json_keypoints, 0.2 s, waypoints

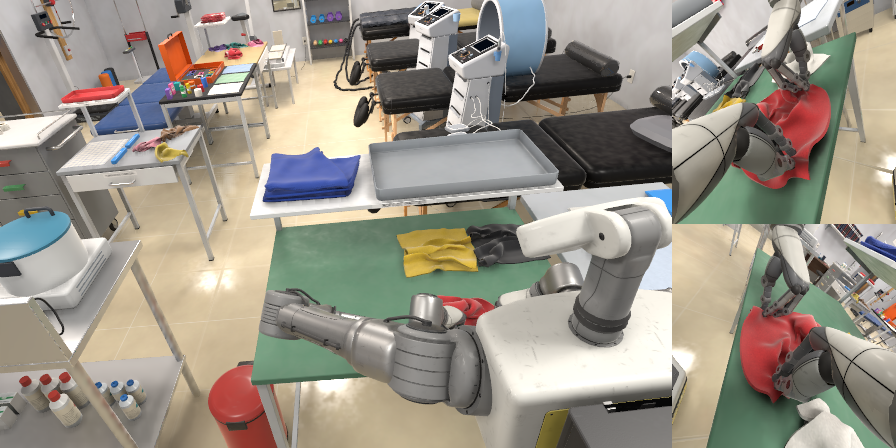R 460 -94 35, -1 1 -100, 47 88 0, 0, tips 18 46 134, 25 52 135, 5 55 136, -11 51 132. L 443 68 35, -1 -1 -100, -68 73 0, 0, tips 17 -41 134, 26 -54 135, 6 -55 135, -11 -52 132. Base. Camera -344 344 1028, 82 1 -57, -6 -99 -10
{"right": {"points": [460.9, -95.0, 155.0, 455.2, -102.9, 35.0, 464.6, -85.3, 35.1], "thumb": [17.8, 45.6, 133.5], "index": [25.0, 52.0, 135.0], "middle": [4.6, 55.4, 135.8], "ring": [-10.9, 51.3, 131.6]}, "left": {"points": [443.5, 68.9, 154.9, 435.9, 75.1, 34.9, 449.6, 60.5, 35.0], "thumb": [16.9, -40.6, 134.5], "index": [26.1, -54.3, 135.4], "middle": [6.0, -55.3, 135.0], "ring": [-11.2, -51.8, 131.7]}, "base": [0.0, 0.0, 0.000]}

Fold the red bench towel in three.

{"right": {"points": [467.4, -98.2, 170.2, 457.0, -102.1, 50.3, 467.8, -85.3, 50.4], "thumb": [21.5, 78.4, 116.0], "index": [18.8, 32.4, 124.8], "middle": [5.6, 42.4, 128.8], "ring": [-11.0, 51.9, 131.5]}, "left": {"points": [449.3, 74.8, 171.1, 438.1, 76.2, 51.2, 452.6, 62.4, 51.4], "thumb": [21.6, -77.8, 115.6], "index": [19.8, -34.9, 125.2], "middle": [5.5, -44.7, 129.3], "ring": [-11.2, -52.6, 131.6]}, "base": [-0.1, 0.0, 0.000]}
